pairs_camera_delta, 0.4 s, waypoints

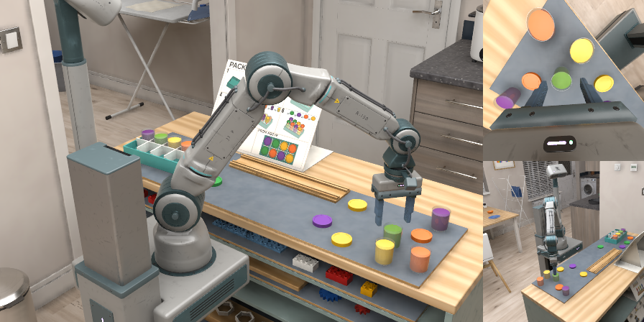R 379 144 1537, 2 90 44, -98 9 -15, 65. Base. Camera 910, -2 -90 -44

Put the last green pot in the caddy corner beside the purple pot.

position x=+5 y=+26 z=+19 | base forward=+0 left=+0 turn_left=+0.0
